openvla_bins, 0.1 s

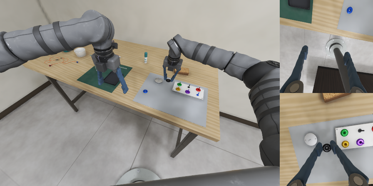R 197 -101 745, 7 52 85, 92 30 -26, 27. L -129 -34 528, 0 66 75, 92 29 -26, 124. Camera 562, 0 -66 -75

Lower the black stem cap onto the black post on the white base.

144 130 126 128 128 128 50 128 128 128 128 128 128 255
